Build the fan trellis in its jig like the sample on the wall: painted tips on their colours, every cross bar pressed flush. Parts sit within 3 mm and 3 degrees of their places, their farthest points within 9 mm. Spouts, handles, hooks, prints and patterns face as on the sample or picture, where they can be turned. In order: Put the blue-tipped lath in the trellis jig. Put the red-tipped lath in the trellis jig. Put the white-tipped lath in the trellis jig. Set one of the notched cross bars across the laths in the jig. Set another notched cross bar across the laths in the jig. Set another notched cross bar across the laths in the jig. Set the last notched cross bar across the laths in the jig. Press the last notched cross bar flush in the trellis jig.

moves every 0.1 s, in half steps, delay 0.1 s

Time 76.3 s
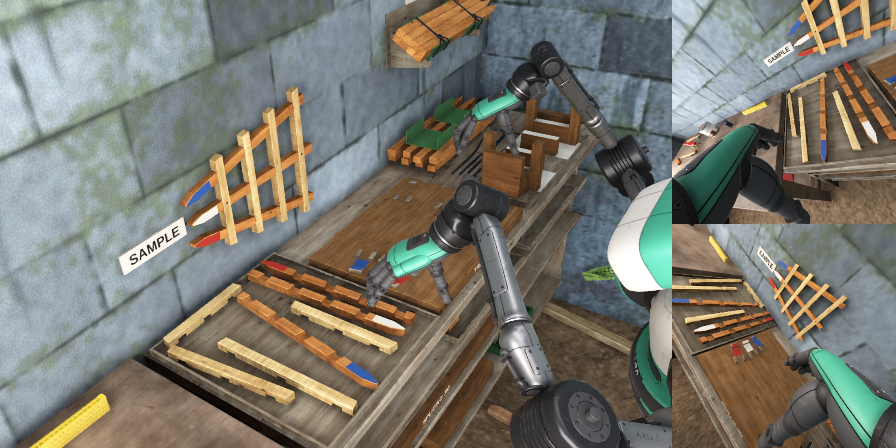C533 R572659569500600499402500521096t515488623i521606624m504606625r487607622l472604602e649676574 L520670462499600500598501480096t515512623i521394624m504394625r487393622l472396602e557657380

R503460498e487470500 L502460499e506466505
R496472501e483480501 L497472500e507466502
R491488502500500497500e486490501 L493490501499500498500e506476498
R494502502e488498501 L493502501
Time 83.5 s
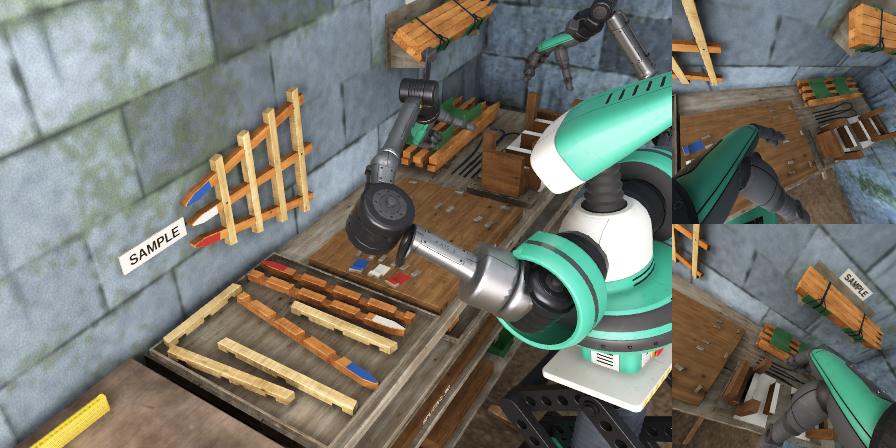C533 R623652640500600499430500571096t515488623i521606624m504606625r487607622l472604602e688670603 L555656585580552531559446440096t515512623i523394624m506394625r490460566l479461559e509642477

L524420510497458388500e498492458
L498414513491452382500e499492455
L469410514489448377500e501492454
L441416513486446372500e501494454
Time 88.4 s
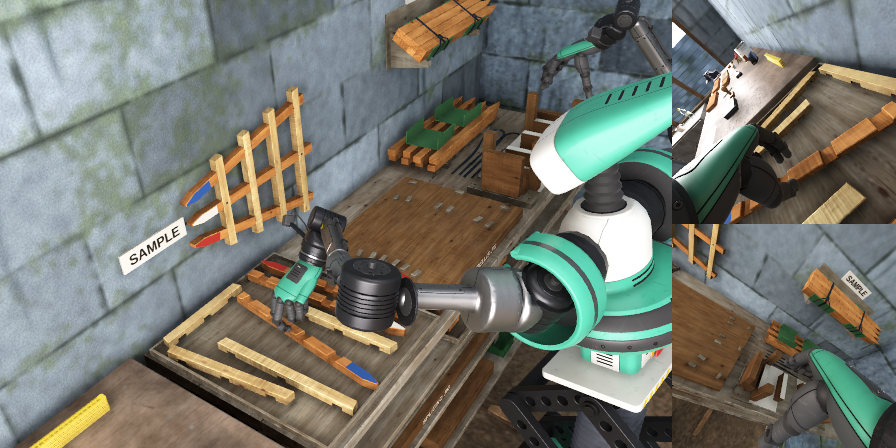C533 R630652624500600500430500571096t515488623i521606624m504606625r487607622l472604602e698670596 L463725511500600499570501572031t515476624i523430626m506430625r490460566l478461560e502659449

hold
hold
L501506502
L501514502502500499500
L501526502e499502503
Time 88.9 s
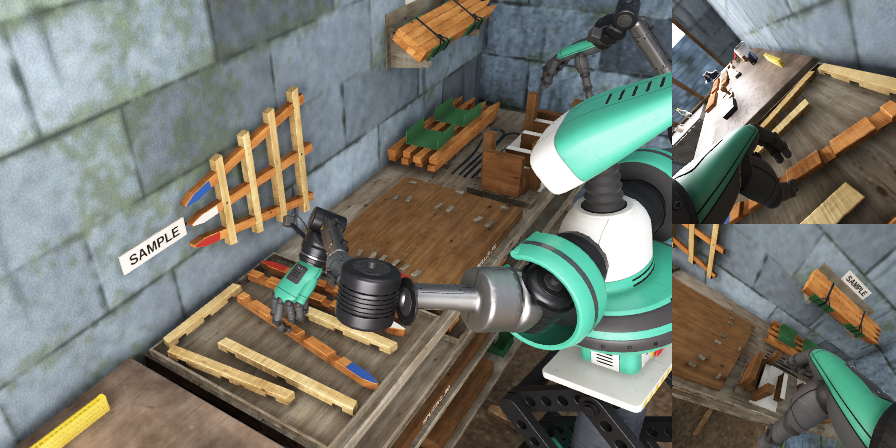C533 R630652624500600500430500571096t515488623i521606624m504606625r487607622l472604602e698670596 L463725511500600499570500571031t515476625i523430626m506430625r490460566l478461560e502659450

L500532500t500496500i500505500m500503500e498504508
L500530500t500494500i500507500m500505500e498504508
L500520500i500507500m500505500
L500508500t500495500i500505499m500505500
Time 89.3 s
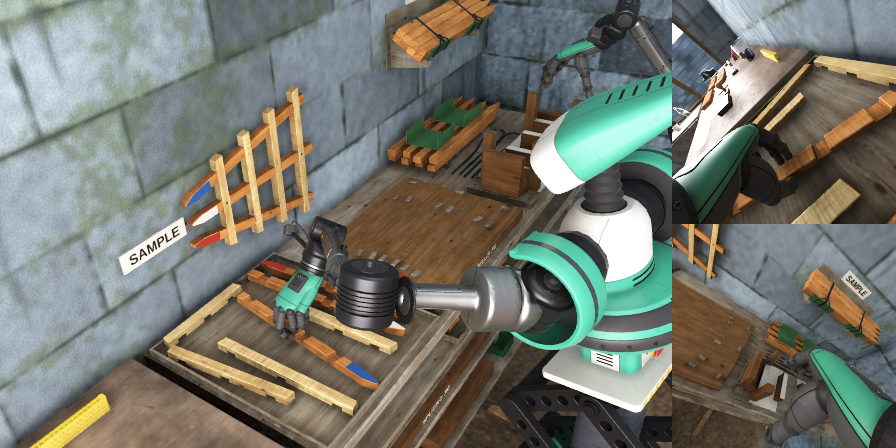C533 R630652624500600500430500571096t515488623i521606624m504606625r487607622l472604602e698670596 L463731511501600499570500571022t515472625i523435626m506434625r490460566l478461560e502660451

Lt500501500i500501499m500505500
Lm500503500
Lt500491498i499506499m500502499r500500499l501500499
Lt501482495i499510498m500505497r500500497l501500497
L502498499t502477493i499511497m500508496
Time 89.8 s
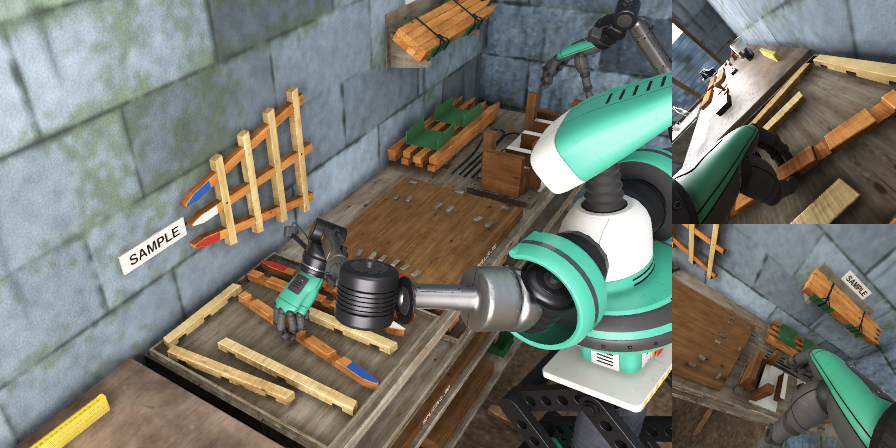C533 R630652624500600500430500571096t515488623i521606624m504606625r487607622l472604602e698669596 L463732511501600500570500571019t515472625i523437625m506437626r490460566l479461560e502660451

L500492500r500500497l501500497
L500474500i498512496m499509496r500500497l501500497
L500450500r500500497
L502430499r500500497l500500498
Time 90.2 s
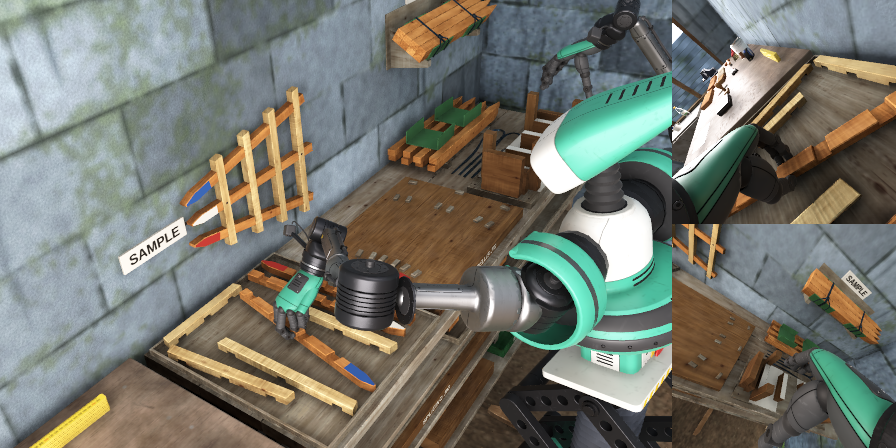C533 R630652624500600500430500571096t515488623i521606624m504606625r487607622l472604602e698669596 L463730511501600500570500571017t515470625i524438626m506437625r490460562l479461556e502660451

L504424503
L511434517500506500500t503479493r500499497l500499498
L522456541498514501500e502476526
L538478568498522501500e501474545
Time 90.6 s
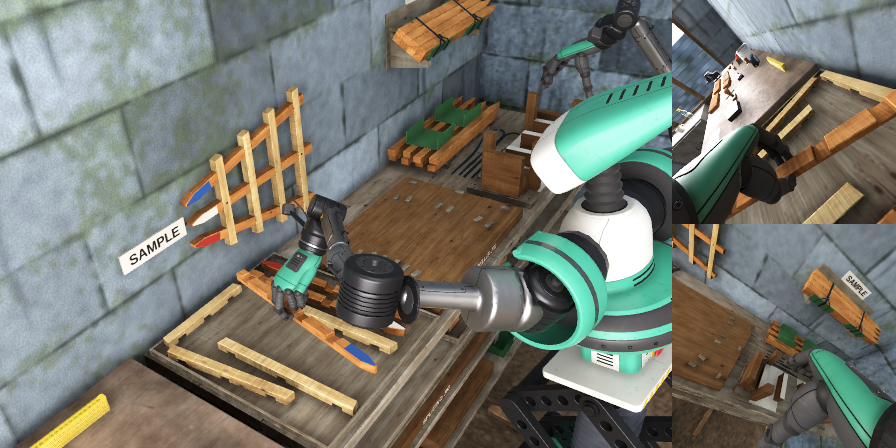C533 R630652624500600500430500571096t515488623i521606624m504606625r487607622l472604602e698669596 L464717512501600500571500571017t515470625i524438626m506437625r490460559l479460553e503656449

L554492593498530501500r500499498l500499499e501476565
L564498611499538498500e502480576
L569500620499540498500e506482583
L569498620500540500500r499499499l500499499e510486587
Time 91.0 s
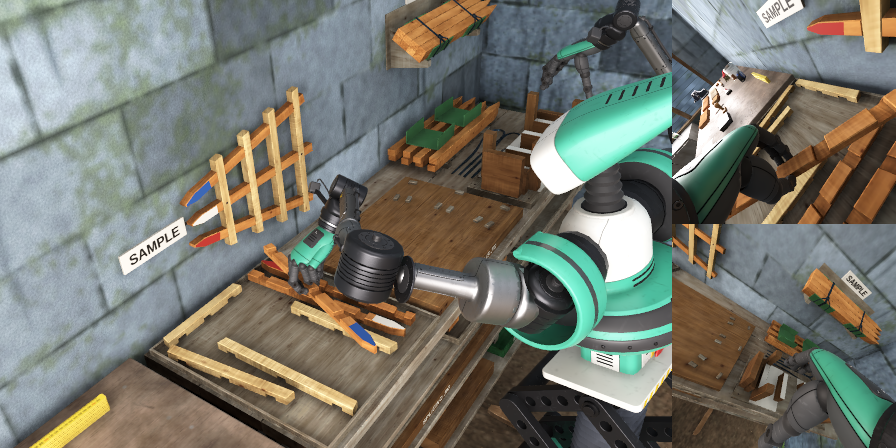C533 R630652624500600500430500571096t515488623i521606624m504606625r487607622l472604602e698670596 L473714529500600499583501555017t515470625i524438626m506437625r490458557l479459552e503652461

L570500619500540500500e515490587
L569500620500540500500e519494587
L569498620500540500500e524498587
L569500617500540500500e527504585
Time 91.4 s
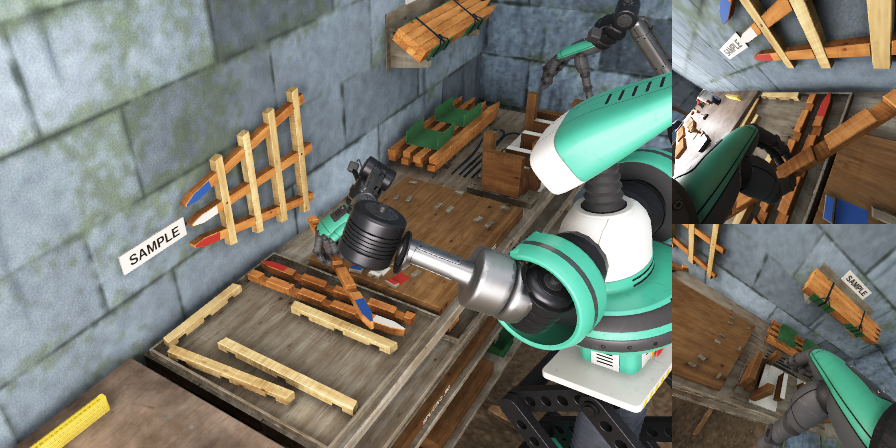C533 R630652624500600500430500571096t515488623i521606624m504606625r487607622l472604602e698670596 L487714553500600498595501531017t515470625i524438626m506437625r490458556l478458551e506649479

L568500618502542499500e534502586
L568498618502542499500
L568498618500540500500
L568500618500540500500
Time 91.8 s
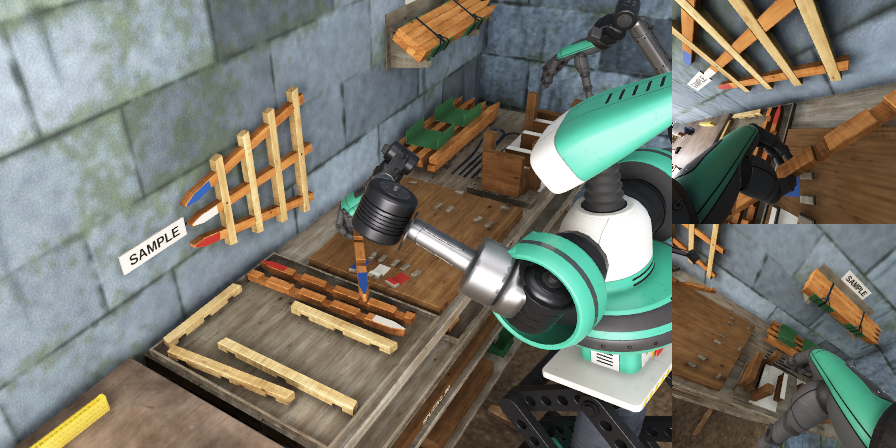C533 R630652624500600500430500571096t515488623i521606624m504606625r487607622l472604602e698669596 L498714574499600497600501506017t515470625i524438626m506437625r490458556l478458551e513650496

L566500619500540500500e557518581
L563502614500538500500e561522576
L561506606500536500500e562528569
L548516586502530499500e546540552
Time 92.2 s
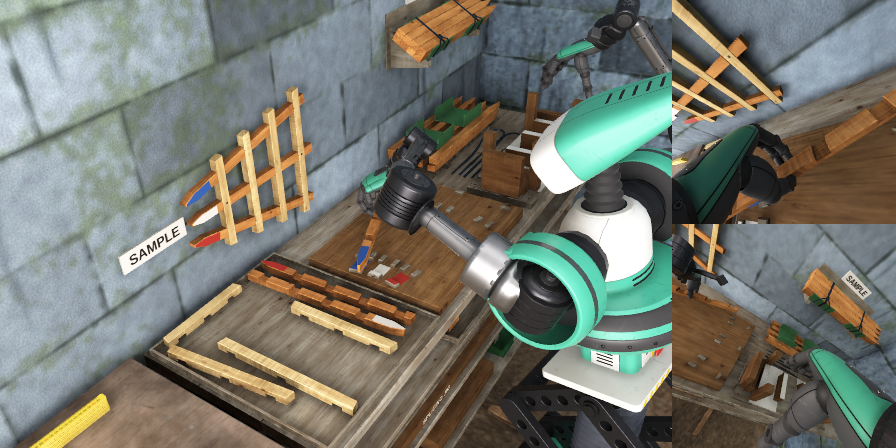C533 R630652624500600500430500571096t515488623i521606624m504606625r487607622l472604602e698670596 L513714601499600496597500476017t515470624i524438626m506437625r490458556l478458551e524654513

L531528558502520499500e529548537
L513532529502510499500e510544519
L504526512e500534509
L496512502
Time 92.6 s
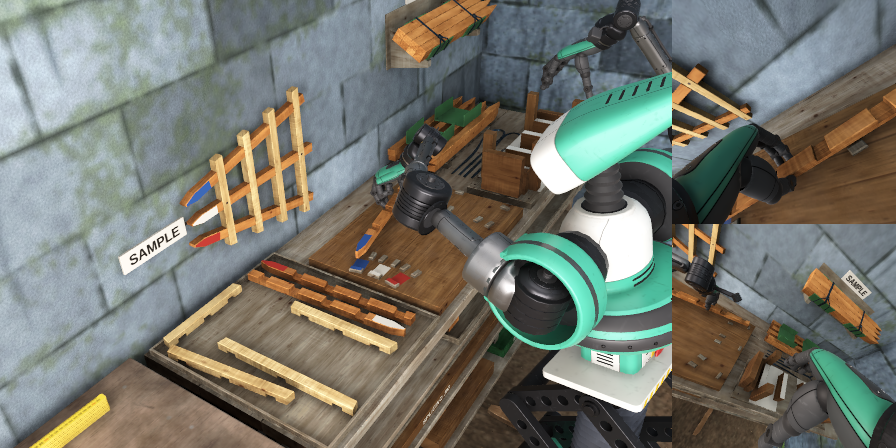C533 R630652624500600500430500571096t515488623i521606624m504606625r487607622l472604602e698670596 L521718614499600496592499461017t515470624i524438626m506437625r490458556l478458551e531663522

Lt504479493i498513496m500508497r500499500
hold
L500498500
hold
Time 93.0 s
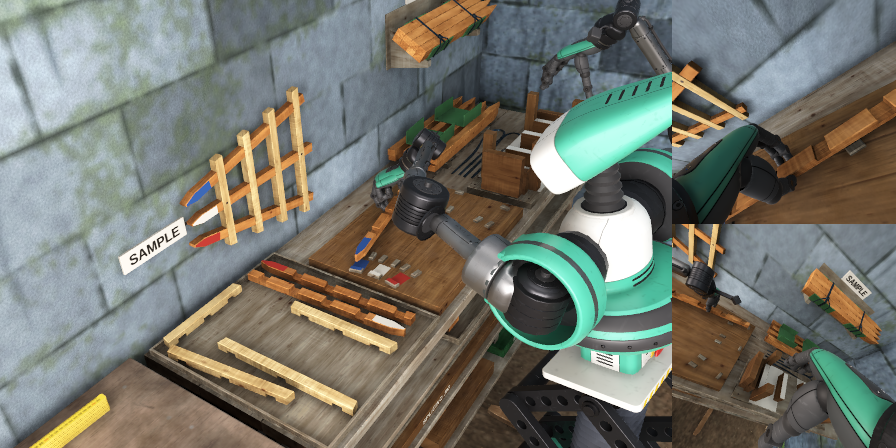C533 R630652624500600500430500571096t515488623i521606624m504606625r487607622l472604602e698670596 L521721614499600497592500461017t515470625i524438626m506437625r490457556l478458551e531665522

hold
L500500500499500503500
L498502501500498504500e503512505
L498508501500498504500e502516504
L498512501500498504500e502518504
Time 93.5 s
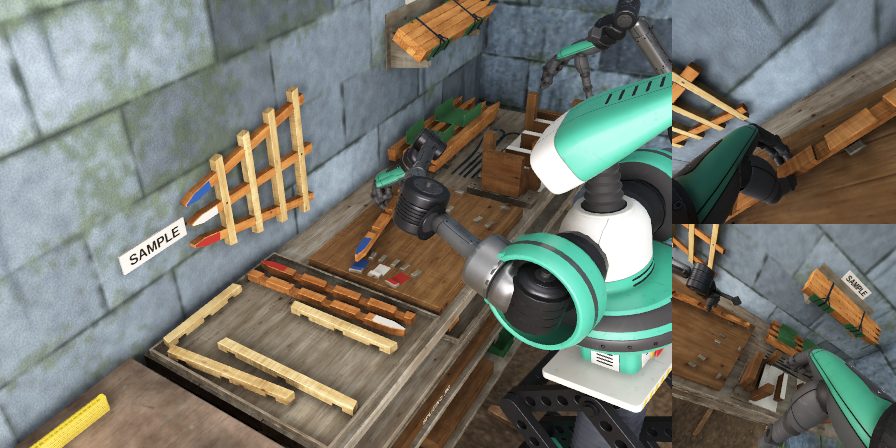C533 R630652624500600500430500571096t515488623i521606624m504606625r487607622l472604602e698670596 L521721615498600497592501461017t515470625i524438626m506437625r490457556l478458551e531666522

L498512501e501516502
L500512500e498518501
L500512500e496520497
L500512500502500499500
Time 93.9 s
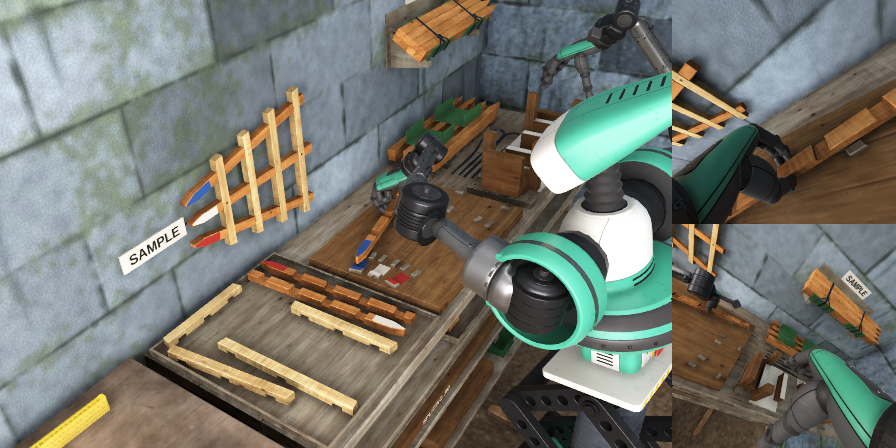C533 R630652624500600500430500571096t515488623i521606624m504606625r487607622l472604602e698669596 L520724615496600497592503462017t515470625i524438626m506438625r490457556l478458551e531669523

L499508498
L499504498504500500500e491512496
hold
L502500499500500500500
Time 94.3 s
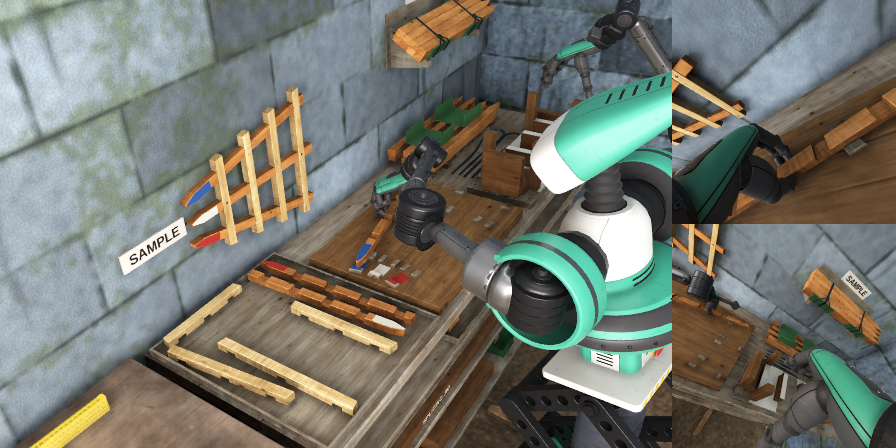C533 R630652624500600500430500571096t515488623i521606624m504606625r487607622l472604602e698670596 L520726615496600498592503462017t516470625i524438626m506438625r490457556l478458551e530672522

hold
hold
hold
hold
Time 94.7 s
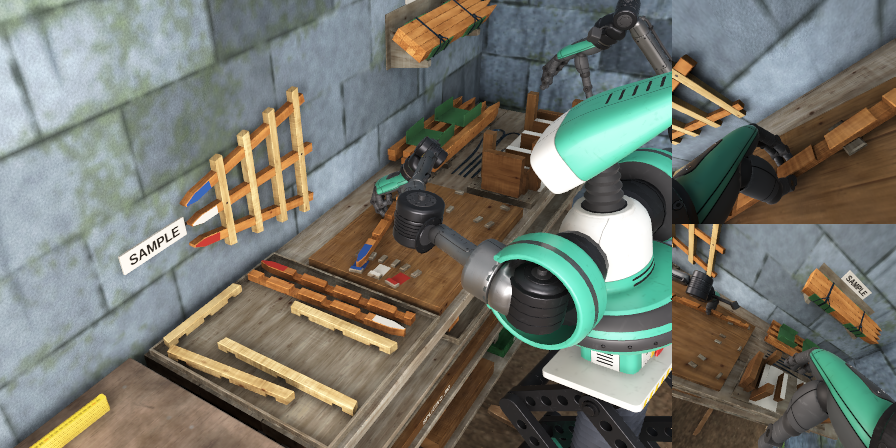C533 R630652624500600500430500571096t515488623i521606624m504606625r487607622l472604602e698670596 L520726615496600498592503462017t516470625i524438626m506438625r490457556l478458551e530673522

L500502500t502484495i498510496m500506497
Lt501495499i499504499m500502499e499510498
Lt500501500i500499500m500499500
L499500498t500501500i500499500m500499500e497514499
L499498498t500501500i500498500m500498500
L500496500t500502500i500498500m500498500
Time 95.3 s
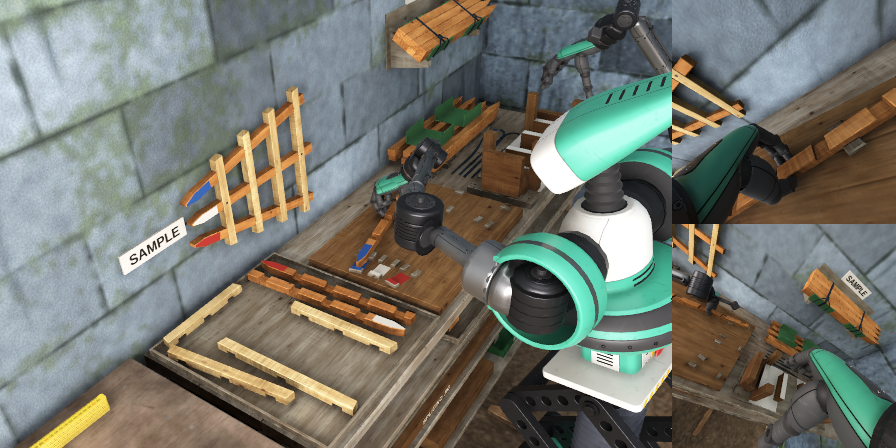C533 R630652624500600500430500571096t515488623i521606624m504606625r487607622l472604602e698670596 L520726615496600498592503462020t515472625i524437626m506436625r490457556l478458551e530674522

L500488500t500505500i500493500m500495500r500501501l500501501
L500480500t500505500m500495500r500501502
L497464495500502500500t500503500r500502506l501502505
L493454488500508500500i500499500r500501504l501501503
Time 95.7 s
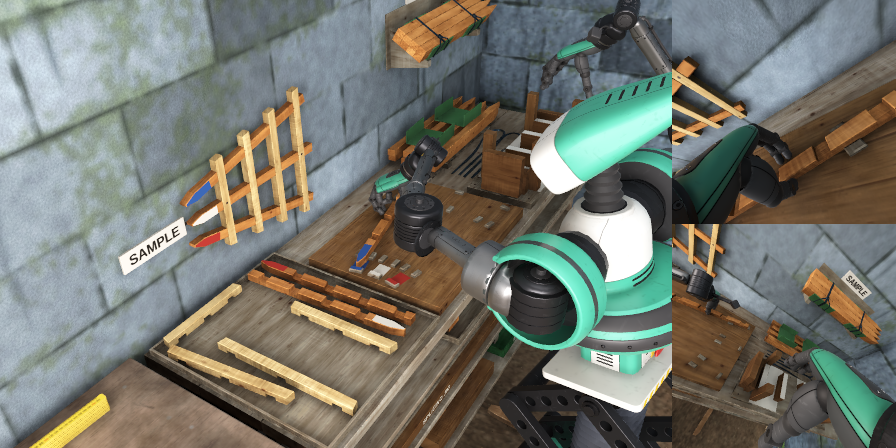C533 R630652624500600500430500571096t515488623i521606624m504606625r487607622l472604602e698670596 L520724615496600498592503462030t515476625i524431626m507431625r490458557l478459552e529674522

L483458464499526498500l501501505
L469472437499544498500r500502503l500501504
L454486409499562498500t500499500r500502503l500501504e390496371
L446496390498574496500r500501503e395502345
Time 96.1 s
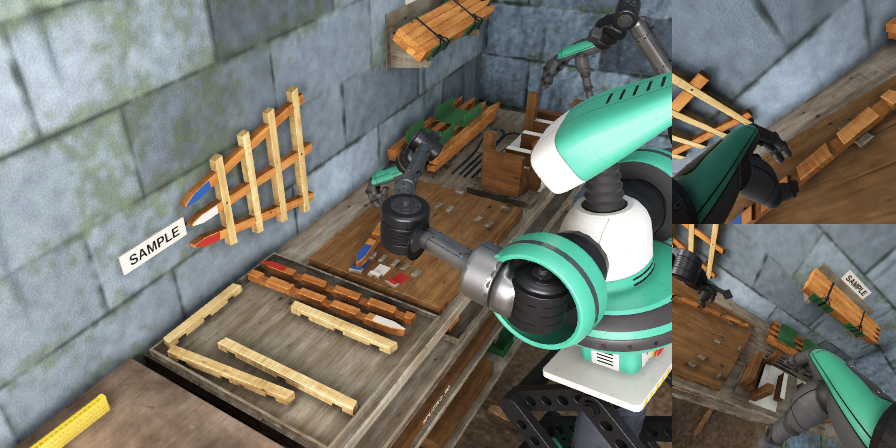C533 R630652624500600500430500571096t515488623i521606624m504606625r487607622l472604602e698670596 L517717609496600498585503447032t515477625i524430626m507430625r490460562l479461557e519671513

L446498382498582496500e411510334
L445500380498584496500r500499501e436518337
L444500382498584496500r500499501e459520343
L443500381498584496500r500499501
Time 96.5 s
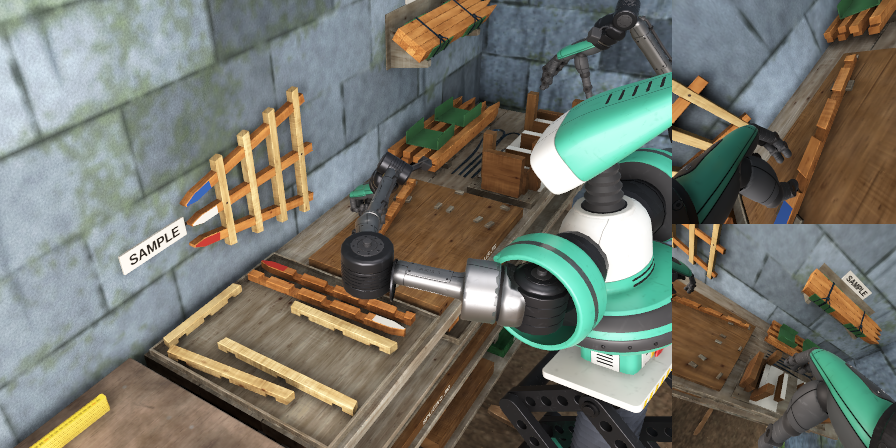C533 R630652624500600500430500571096t515488623i521606624m504606625r487607622l472604602e698670596 L507716586497600499547501411031t515476625i524430626m507430625r490461565l478461559e502673482

L445500380498584496500
L443502381498584496500
L443506385498582496500
L446514390500578496500
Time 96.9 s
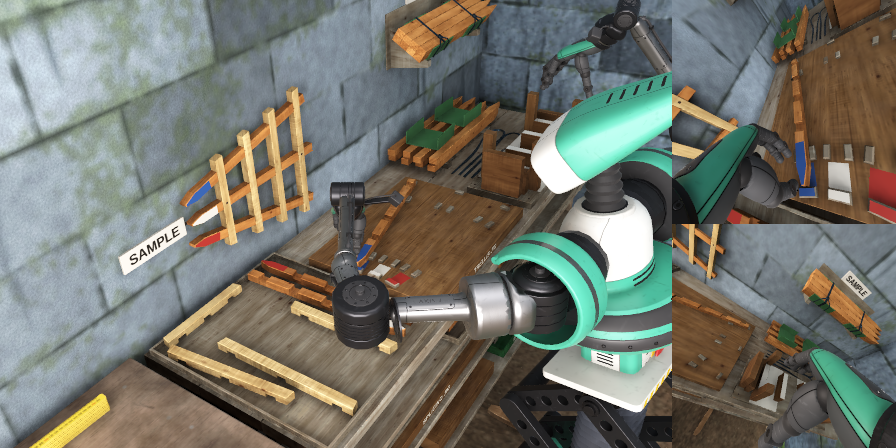C533 R630652624500600500430500571096t515488623i521606624m504606625r487607622l472604602e698669596 L497716563498600499491499400031t515476625i524430626m507430625r490460566l478461559e499677457

L457530412501564497500
L470542435501548497500
L483540464499526498500
L492526484499512498500
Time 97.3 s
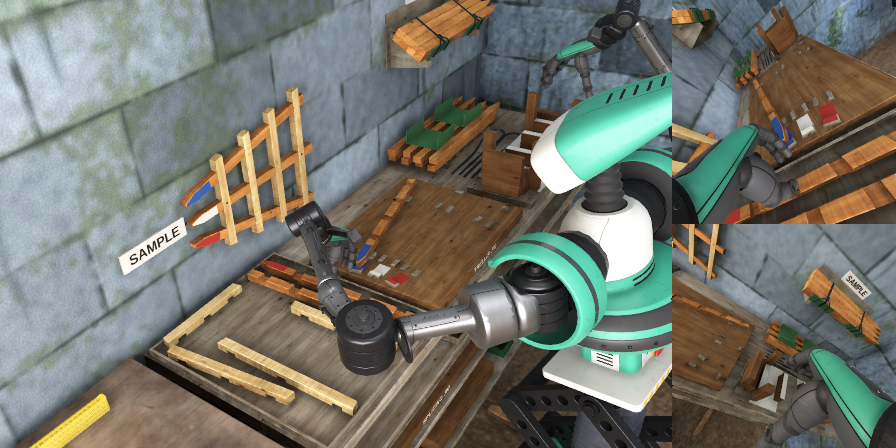C533 R630652624500600500430500571096t515488623i521606624m504606625r487607622l472604602e698669596 L488721545499600500449500414031t515476625i524430626m507430625r490460566l478461559e501681448

hold
hold
hold
L501506497498498501500
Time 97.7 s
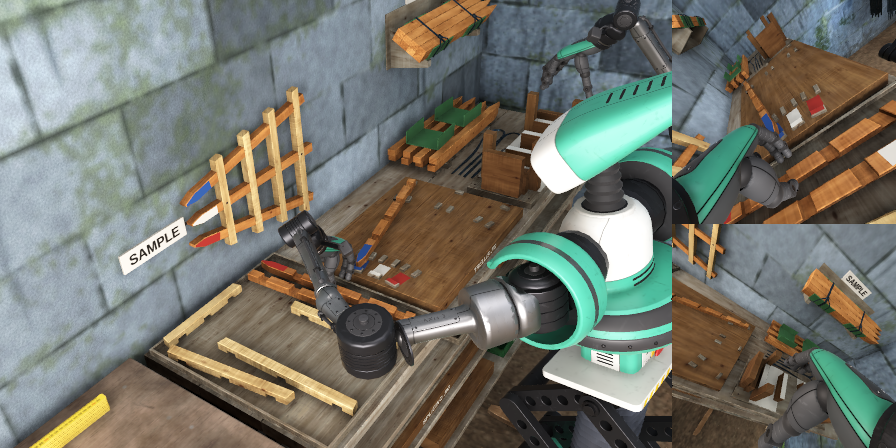C533 R630652624500600500430500571096t515488623i521606624m504606625r487607622l472604602e698669596 L487725543500600500444500417031t515476625i524430626m507430625r490460566l478461559e501682448

L503514496e500496496
L503526496
L501532497t500496500i500505500m500503500
L499532498t500494500i500507500m500505500
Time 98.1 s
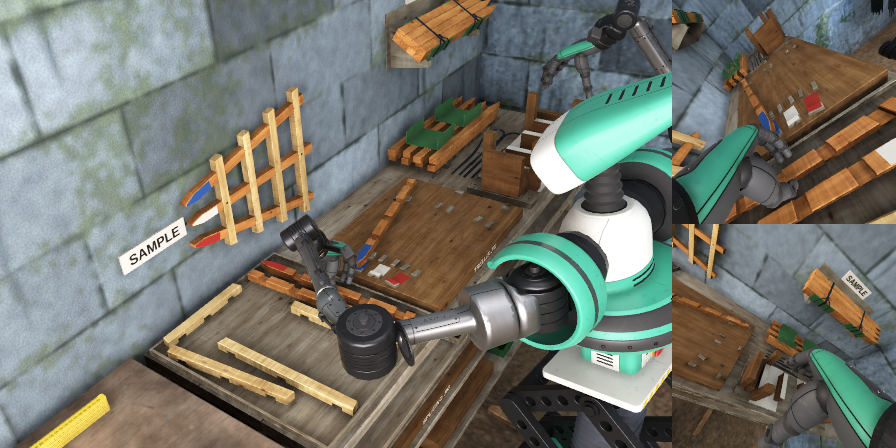C533 R630652624500600500430500571096t515488623i521606624m504606625r487607622l472604602e698670596 L487728542500600499445499416031t515476625i524430626m507430625r490460566l478461559e501682447

L499522498t500494500i500507500m500505500
Lt500495500i500508500m500505500
Li500502499m500505500
Lt500499500m500506500
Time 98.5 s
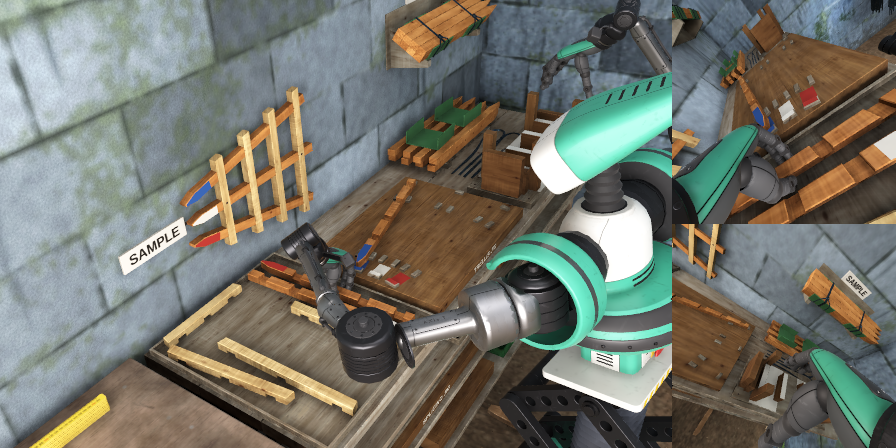C533 R630652624500600500430500571096t515488623i521606624m504606625r487607622l472604602e698670596 L487732542500600499445499416020t515471625i524437627m507435626r490460566l478461559e501683447

Lt500493498i499507498m500502499
Lt501485495i498511498m499504497r500500498l501499498
Lt502477493i498513497m499508496r500500497
L500498500t502477492m499509496r500500497l501500497
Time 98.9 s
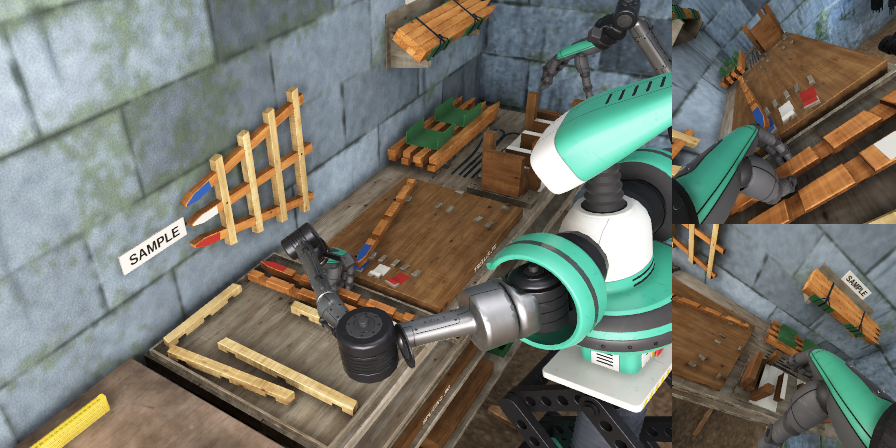C533 R630652624500600500430500571096t515488623i521606624m504606625r487607622l472604602e698670596 L487732542500600499445499416017t515470625i524439626m506438625r490460565l479461558e501683447

L500494500r500500497l501500498
L500490500i498513495r500500497l500500498
L502474499r500500497l500500498
L504454498
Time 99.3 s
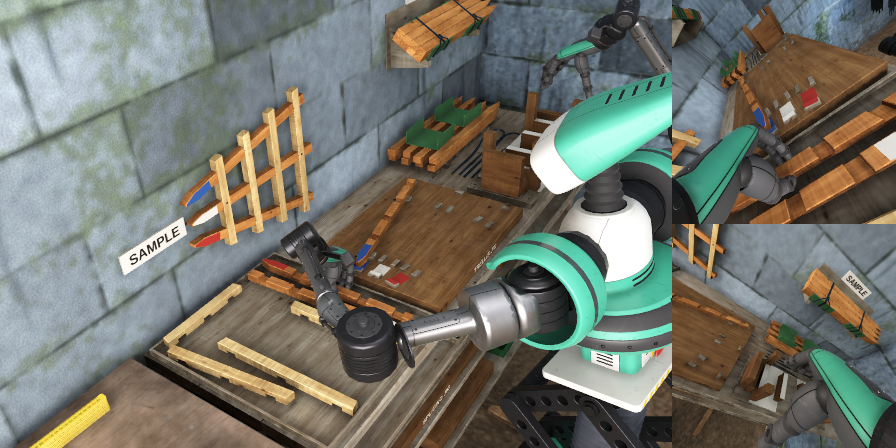C533 R630652624500600500430500571096t515488623i521606624m504606625r487607622l472604602e698670596 L487731542500600499445499416017t515470625i525439626m506438625r490460561l479460555e501683447

L504436498i497512496r500499497l500499498
L506426499
L517434507500494500500t504478493r500499498l500499498
L534452518498484501500e499480498
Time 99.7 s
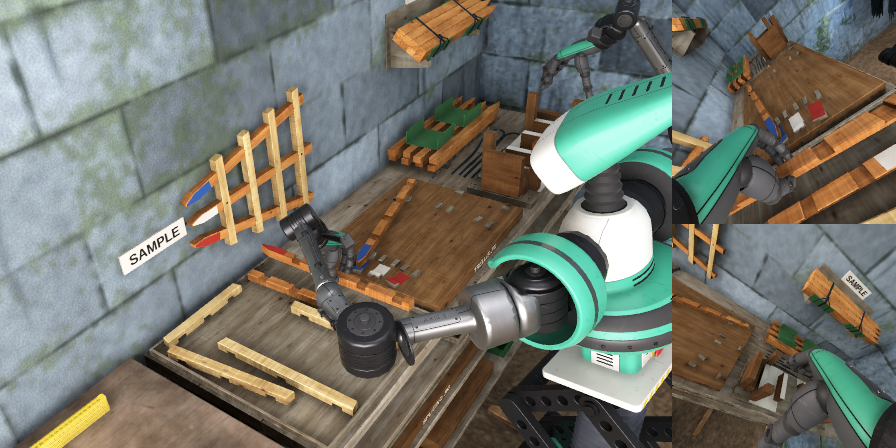C533 R630652624500600500430500571096t515488623i521606624m504606625r487607622l472604602e698670596 L488720542500600500445499416017t514470624i524439626m506438625r490459558l479460553e501680447

L559474534498470501500r500499498l500499498e501482493
L585488550500456500500
L603496561500448500500
L613498567501442502500
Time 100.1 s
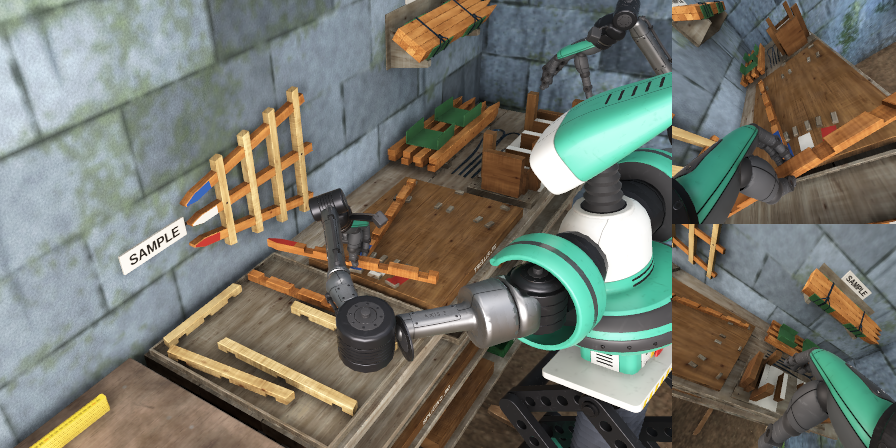C533 R630652624500600500430500571096t515488623i521606624m504606625r487607622l472604602e698670597 L501714549499600498466498406017t514470625i524439626m506438625r490458556l478458551e501677447

L614498569501440502500
L616498569501440502500
L614498569500440500500e497474604
L615498570503440501500
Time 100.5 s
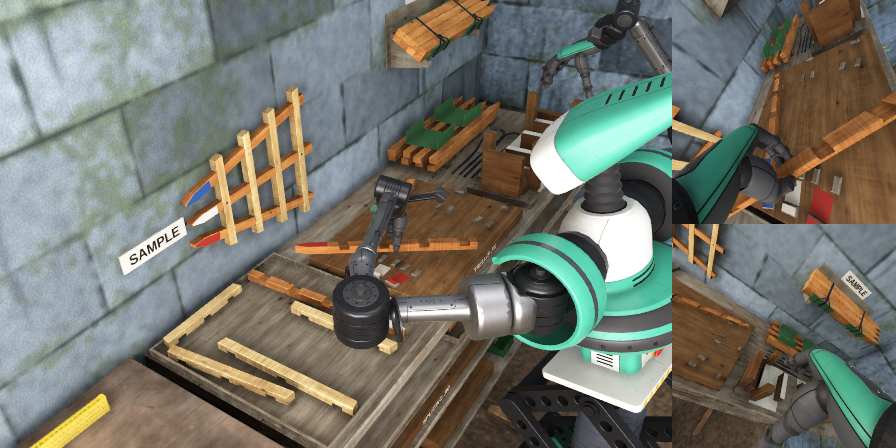C533 R630652624500600500430500571096t515488623i521606624m504606625r487607622l472604602e698670597 L524714563498600498506498400017t514470625i524439626m506438625r490458556l478458551e499675458

L614498569503438501500
L615500568501438502500
L610502566501442502500e559478657
L604510560501448502500e571482641
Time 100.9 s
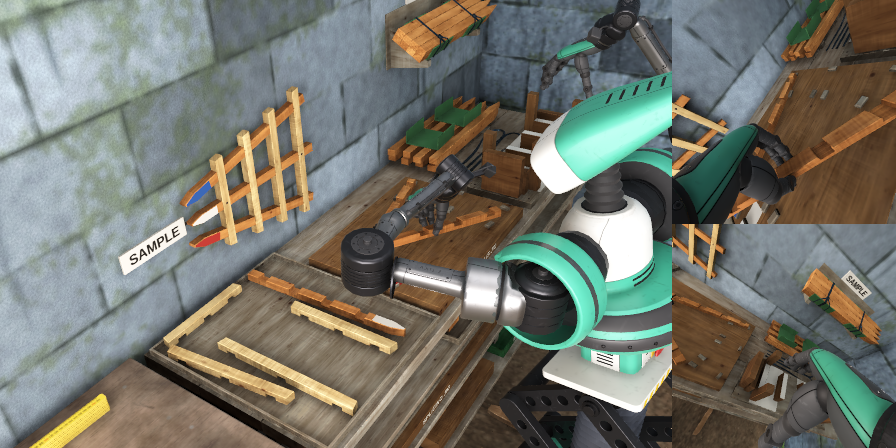C533 R630652624500600500430500571096t515488623i521606624m504606625r487607622l472604602e698669596 L543714575498600498541499409017t514470625i524439626m506438625r490458556l478458551e503670485

L584518546500458500500e567494609
L556528529500472500500e549508571
L527532513502484499500e525512534
L509524504
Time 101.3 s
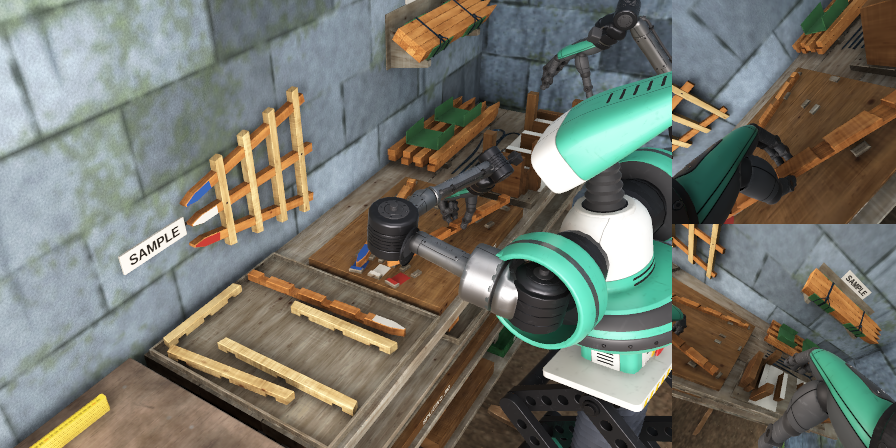C533 R630652624500600500430500571096t515488623i521606624m504606625r487607622l472604602e698669596 L560718585498600497567499426017t515470625i524439626m506438625r490458556l478458551e516668508

L501510502
L500504500
hold
hold
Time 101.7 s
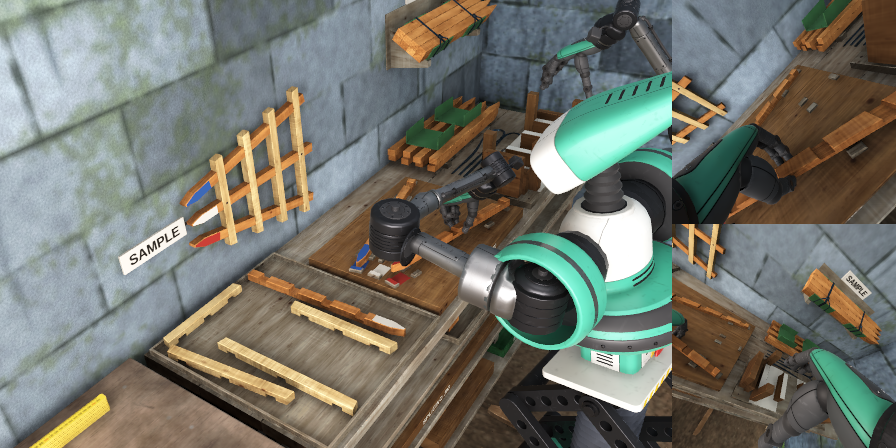C533 R630652624500600500430500571096t515488623i521606624m504606625r487607622l472604602e698670596 L561721586498600498568500427017t515470625i524439626m506438625r490458556l478458551e517670510

hold
hold
hold
L499496498
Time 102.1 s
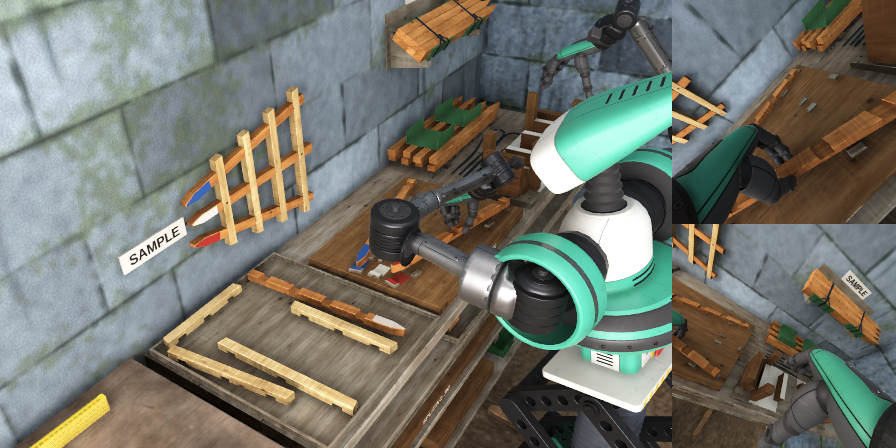C533 R630652624500600500430500571096t515488623i521606624m504606625r487607622l472604602e698670596 L561721586498600498568500427017t515470625i524439626m506438625r490458556l478458551e517670510

hold
hold
hold
L502502499501498502500
L502508499502498504500
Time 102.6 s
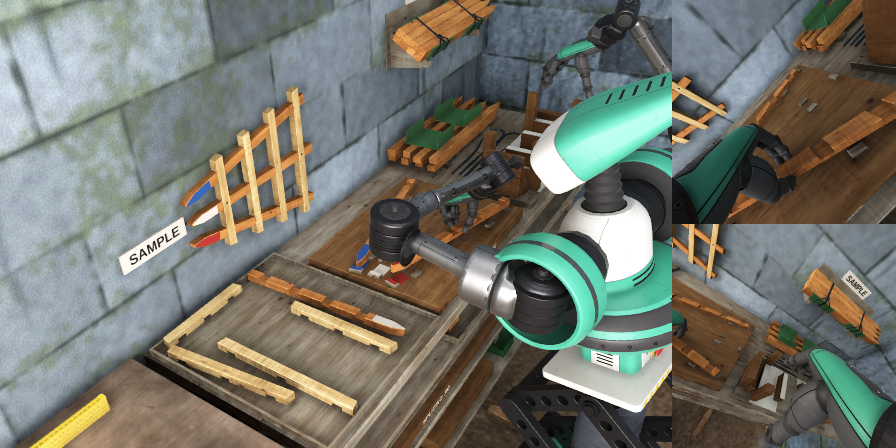C533 R630652624500600500430500571096t515488623i521606624m504606625r487607622l472604602e698670596 L561720586498600498568500427017t515470625i524439626m506438625r490458556l478458551e517670510

L502512499503498505500
L500514500503498505500
L500516500
L500516500
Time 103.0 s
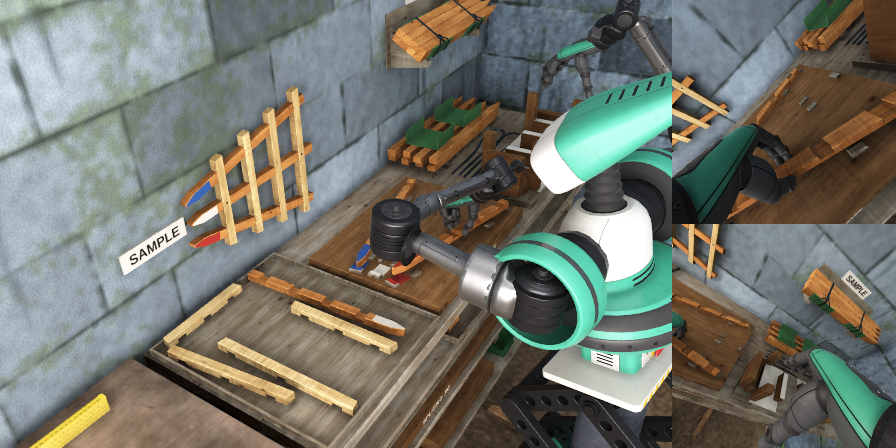C533 R630652624500600500430500571096t515488623i521606624m504606625r487607622l472604602e698670596 L561723586495600499569503428017t515470625i524439626m506438625r490458556l478458551e517670510

L500512500502498499500
L500510500
L500508500502500499500
L500506500501500497500
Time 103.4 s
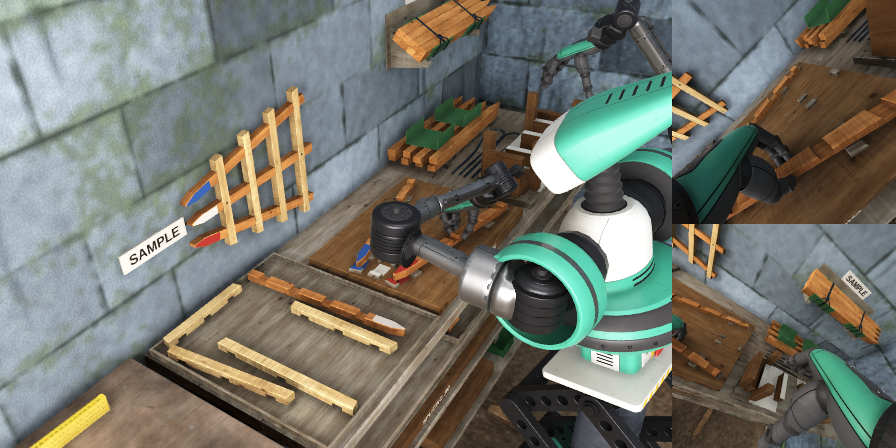C533 R630652624500600500430500571096t515488623i521606624m504606625r487607622l472604602e698670596 L561726586495600500570503428017t515470625i524439626m506438625r490458556l478458551e517672511

hold
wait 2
L499500498t501489497i499506498m500505498
L499502498t501500500i500501500m500501500
L500500500t500501500i500499500m500499500
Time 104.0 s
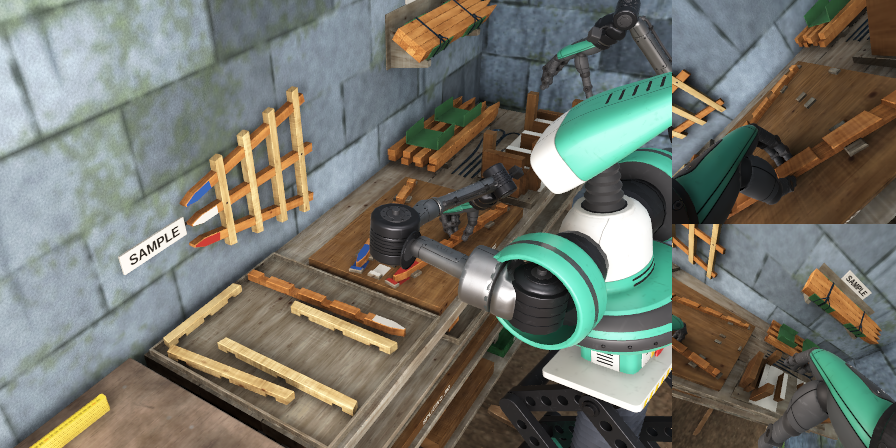C533 R630652624500600500430500571096t515488623i521606624m504606625r487607622l472604602e698670596 L561726586497600501570503428017t514470625i524438626m506437625r490458556l478458551e517673510

Lt500501500i500498500m500498500
L502498499t500501500i500498500m500498500
L502496499t500502500i500497500m500497500
L500488500t500505500i500493500m500494500r500500503l500501503
L499480498t500504500i500495500m500496500r500501504
